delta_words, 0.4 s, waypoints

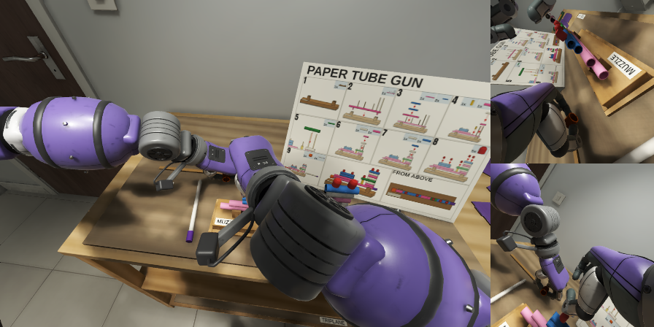R -8 279 243, -10 88 46, -20 -47 86, 10, tips 18 29 107, 18 65 108, 6 43 74, -10 40 66. L -50 402 336, -2 93 37, -100 0 -4, 7, tips 18 -31 106, 18 -61 108, 7 -44 67, -10 -41 59. Base. Head 28 46. Camera 434, 0 72 69, 100 0 0

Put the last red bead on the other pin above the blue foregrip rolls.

R right 0 open 1t500500500i500499500m500500500r500500500 L left 32 up 29 near 10 cw 21 tipleft 1 close 7t500497498i501507497m500500496r500499497 E499500
